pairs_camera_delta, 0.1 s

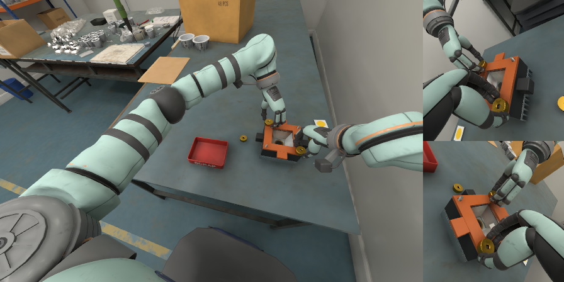R 261 24 408, 11 56 82, -14 -81 57, 25, tips 13 21 105, 18 58 106, 4 57 105. L 195 -68 478, 11 56 82, -53 -67 52, 26, tips 13 -21 105, 18 -60 106, 4 -59 105. Base. Camera 465, -11 -56 -82

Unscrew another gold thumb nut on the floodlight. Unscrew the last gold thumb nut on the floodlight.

R: position x=-1 y=+1 z=+1 rotation rx=+0.3 ry=+1.9 rz=+2.9 grip=-7 thumb thumb_x=+1 thumb_y=+9 thumb_z=-2 index index_x=+0 index_y=-5 index_z=-1 middle middle_x=+0 middle_y=-1 middle_z=-1 | L: position x=+0 y=+0 z=+1 rotation rx=+0.5 ry=+1.5 rz=+2.7 grip=-19 thumb thumb_x=+0 thumb_y=+0 thumb_z=-1 index index_x=+0 index_y=+6 index_z=+0 middle middle_x=+0 middle_y=+5 middle_z=+0 | base forward=+0 left=+0 turn_left=+0.0
